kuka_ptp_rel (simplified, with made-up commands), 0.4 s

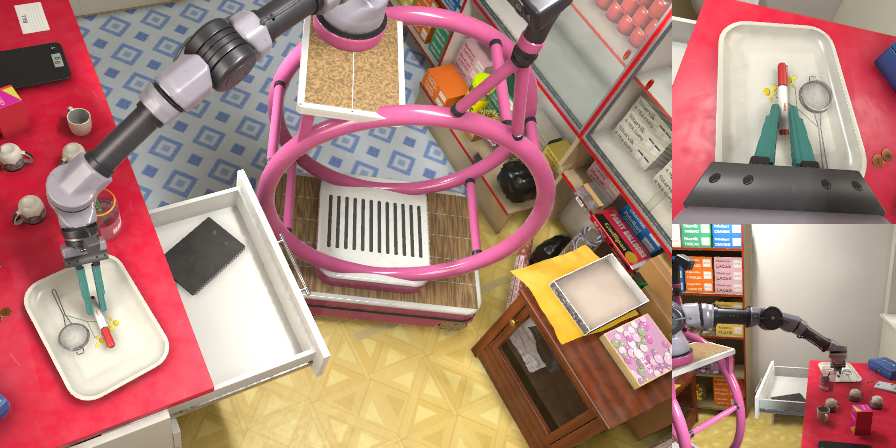R joints -52 88 -15 36 -92 -62 -92, 691 636 145, -24 64 -73, 89 44 10, 14. Camera 403 1219 1442, -13 -54 -83, -98 -3 17

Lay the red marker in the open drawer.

PTP_REL {A1 -0.24, A2 -1.32, A3 0.04, A4 1.66, A5 0.12, A6 0.06, A7 -0.42}
GRIP(0.0)
